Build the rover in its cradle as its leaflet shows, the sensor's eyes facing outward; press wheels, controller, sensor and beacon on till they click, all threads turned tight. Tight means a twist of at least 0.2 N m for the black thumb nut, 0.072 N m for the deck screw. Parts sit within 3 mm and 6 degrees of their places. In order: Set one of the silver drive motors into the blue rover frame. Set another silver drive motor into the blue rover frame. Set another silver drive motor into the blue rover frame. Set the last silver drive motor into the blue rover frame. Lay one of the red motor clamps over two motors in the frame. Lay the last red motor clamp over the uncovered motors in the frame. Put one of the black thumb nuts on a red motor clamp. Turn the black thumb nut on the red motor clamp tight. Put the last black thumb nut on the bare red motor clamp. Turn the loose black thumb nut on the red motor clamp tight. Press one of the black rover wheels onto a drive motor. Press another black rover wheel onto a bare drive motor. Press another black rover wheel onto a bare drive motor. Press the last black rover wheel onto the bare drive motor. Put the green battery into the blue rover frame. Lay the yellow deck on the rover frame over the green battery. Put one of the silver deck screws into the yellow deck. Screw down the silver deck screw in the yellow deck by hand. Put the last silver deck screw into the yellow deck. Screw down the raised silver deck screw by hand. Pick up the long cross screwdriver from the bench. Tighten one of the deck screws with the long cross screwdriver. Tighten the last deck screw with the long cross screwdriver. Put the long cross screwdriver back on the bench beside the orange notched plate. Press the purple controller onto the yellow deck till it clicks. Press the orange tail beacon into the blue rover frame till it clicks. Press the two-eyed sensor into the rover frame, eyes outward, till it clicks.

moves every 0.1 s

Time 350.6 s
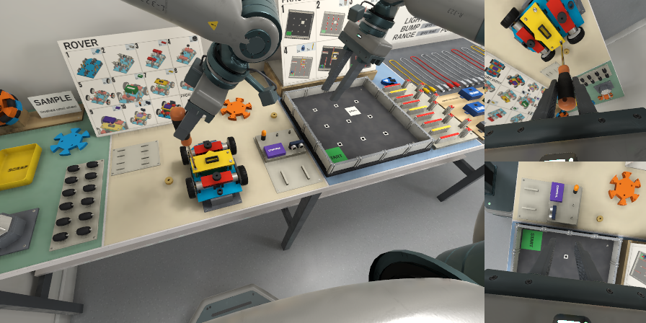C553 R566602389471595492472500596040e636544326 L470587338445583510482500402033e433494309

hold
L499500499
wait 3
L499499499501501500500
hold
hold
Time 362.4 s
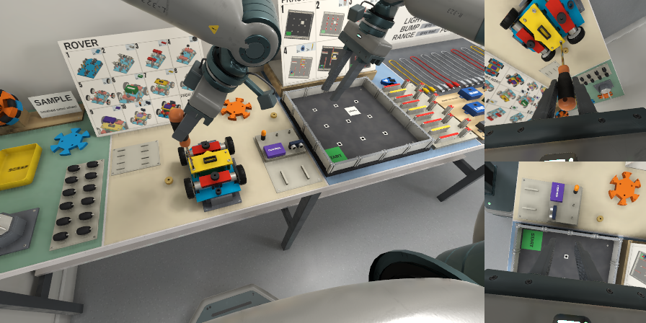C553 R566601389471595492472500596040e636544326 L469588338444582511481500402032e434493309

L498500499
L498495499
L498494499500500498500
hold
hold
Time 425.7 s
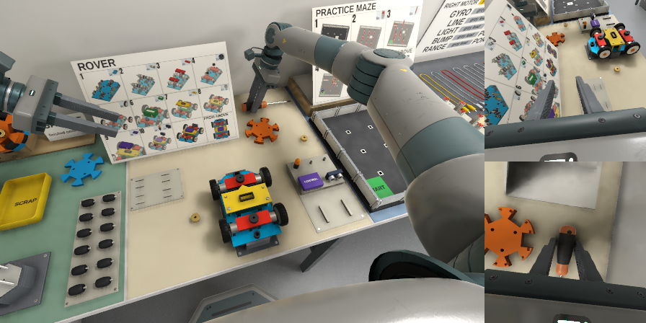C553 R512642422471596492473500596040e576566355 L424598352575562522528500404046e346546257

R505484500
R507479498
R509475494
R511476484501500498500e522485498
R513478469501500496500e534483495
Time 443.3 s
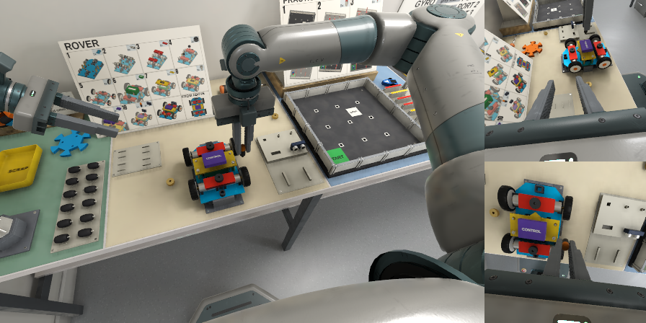C553 R502615344500600501596500529015e588547355 L424599352575562522528500404046e346546257

R465496435
R468502441
R475511455
R484518469
R492519483
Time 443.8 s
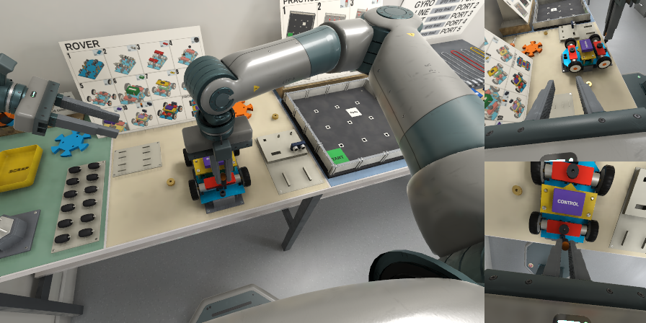C553 R491619325500600500596500529015e570549358 L424599352575562522528500404046e346546257

R497515492
R500509497
hold
R501501499
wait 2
R501500499
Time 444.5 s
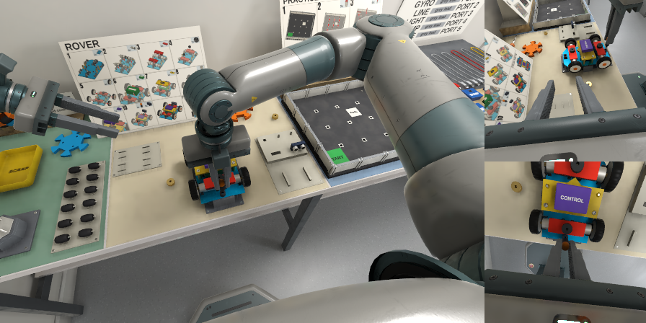C553 R491622323500600500596500529015e568552358 L424599352575562522528500404046e346546257

R500500500
R500502500
R500504500
R500507500
R500509500
R501510499
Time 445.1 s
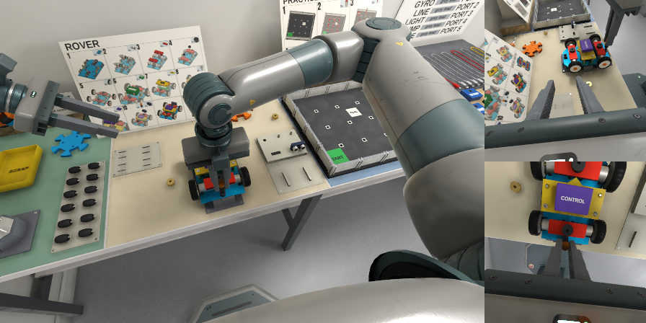C553 R490624324500600500596500529015e568554358 L424599352575562522528500404046e346546257

R501510499
R501508499
R501506500
hold
hold
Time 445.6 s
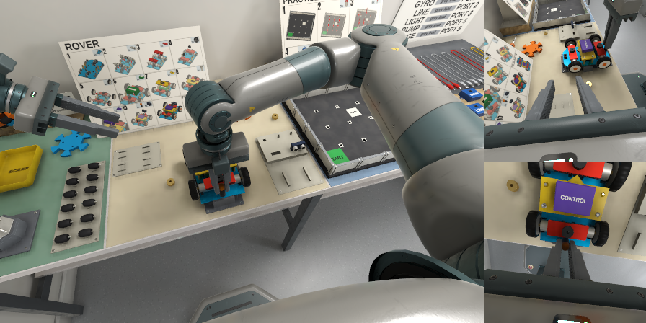C553 R490627324500600500596500530015e568556358 L424599352575562522528500404046e346546257

hold
hold
R501503499e498499500
R501506499
R501510499
R501514499
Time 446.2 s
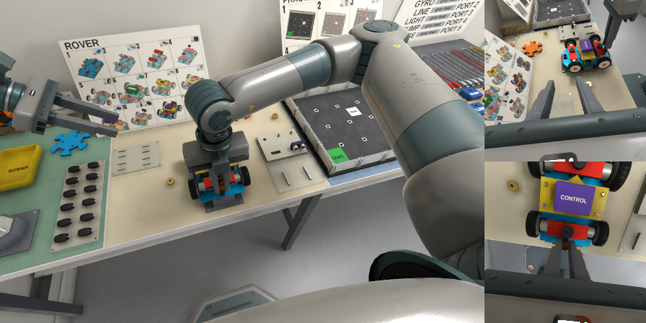C553 R490627324500600500596500529015e567554358 L424598352575562522528500404046e346546257

R501517499
R501518500
R501518500
hold
hold
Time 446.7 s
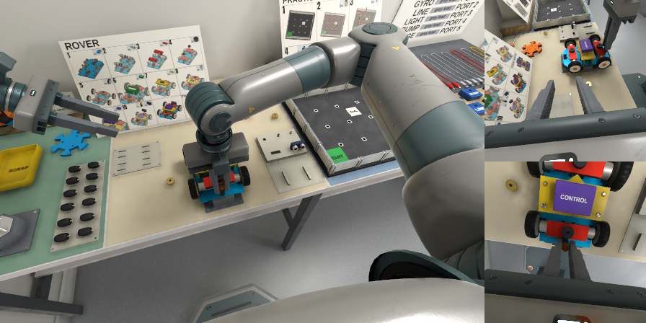C553 R490628324500600500596500530015e567555359 L424598353575562522528500404046e346546258

hold
R501510499
R501505499
R501501499
R501497499
R501496499
hold
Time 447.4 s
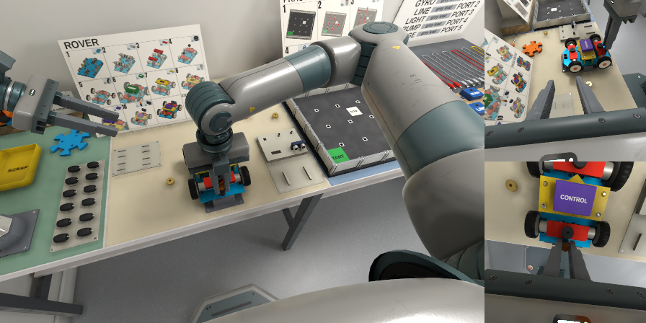C553 R490628323500600500596500530015e568555358 L424598352575562522528500404046e346546257

hold
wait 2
R501498499
R501500499
hold
R501499499500500500510
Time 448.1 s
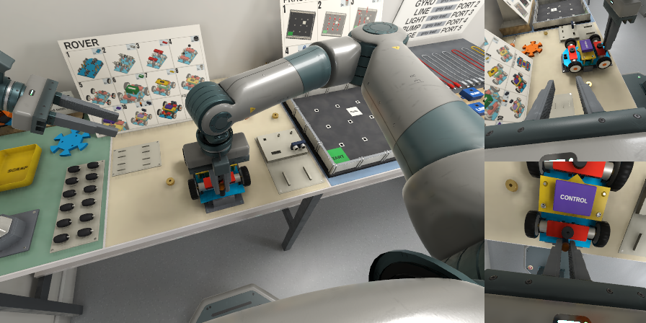C553 R490628323500600500596500530015e568555358 L424598352575562522528500404046e346546257

R501498499500500500500
hold
hold
hold
R501497499
R501494499
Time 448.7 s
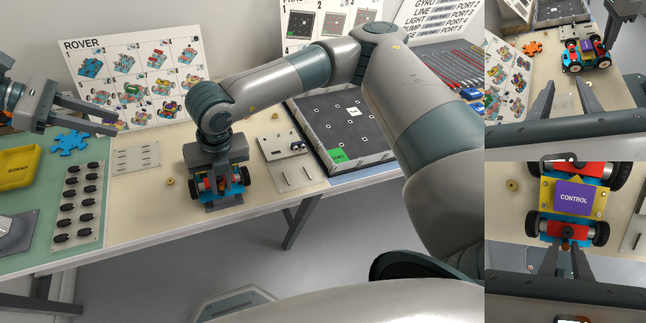C553 R490627323500600500596500530025e568555358 L424598352575562522528500404046e346546257

R501487500
R502481500
R508479505
R516480510
R529486522
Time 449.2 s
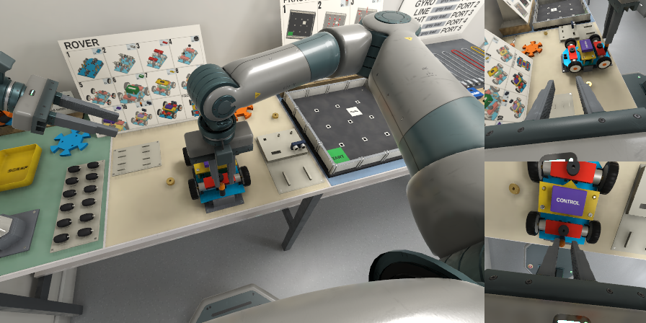C553 R493620326500600500595500530025e570551358 L424598352575562522528500404046e346546257

R542493531500500500535e554492492
R553500540
R559504545
R561506547
R562507547
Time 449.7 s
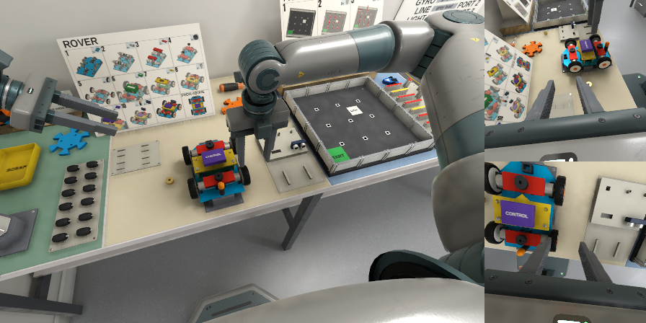C553 R514620343499600500595501530060e596548352 L424597352575562522528500404046e346545257

R563508547e561502472
R563508548e555499472
R562508548
R560509546
R553509541
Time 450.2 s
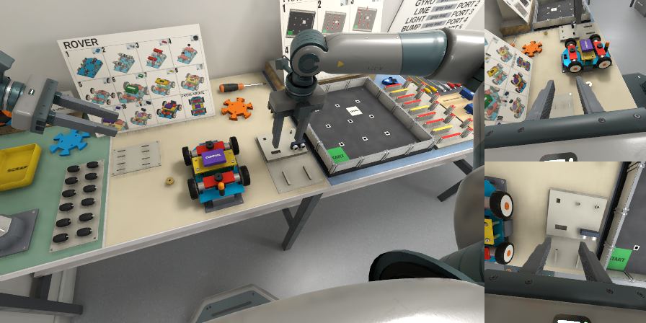C553 R538624362499600500596501530060e619550341 L424598352575562522528500404046e346546257

R544512534
R530512522501501499500
R518510513
R508506505
hold
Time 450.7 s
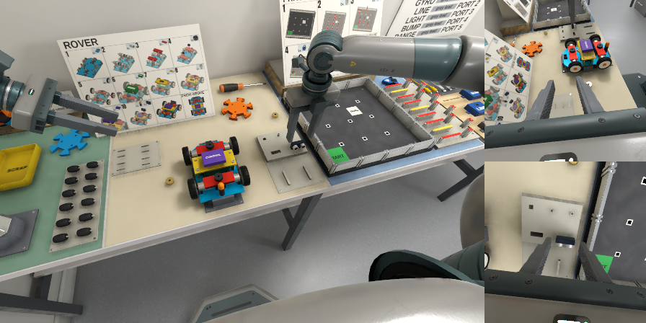C553 R548628370500600500596500529060e626551336 L424598352575562522528500404046e346546257

R501501499500500500500
hold
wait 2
R500502499
R500506499
R500512499
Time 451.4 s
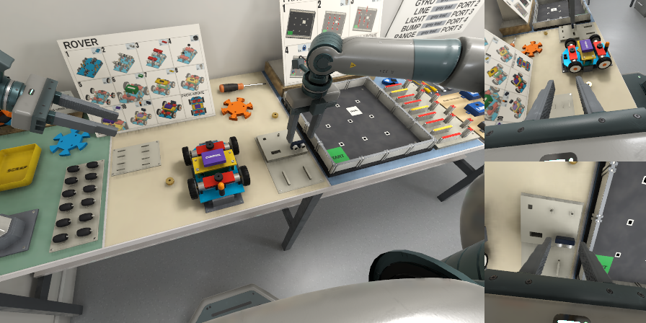C553 R548629370500600500596500529060e626552336 L424598352575562522528500404046e346546257

R500517499
R500519499
R500519499
R500515499
R500511499
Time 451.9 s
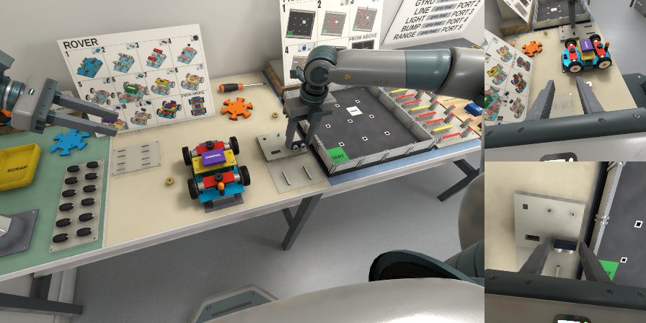C553 R548636370500600500596500529060e625555336 L424598352575562522528500404046e346546257

hold
hold
hold
R500499499500500500460
R500499499500500500460
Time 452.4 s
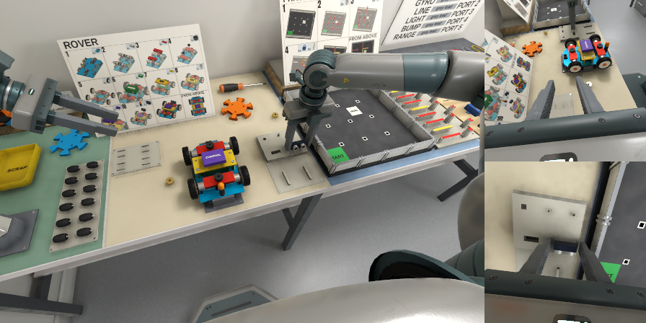C553 R548638370500600500596500529048e625556336 L424598352575562522528500404046e346546257

R500499499500500500460
R500499499500500500490
R500499499500500500490
R500499499500500500490
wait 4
R501497499
R501494499e499496501
R501488499e499493501
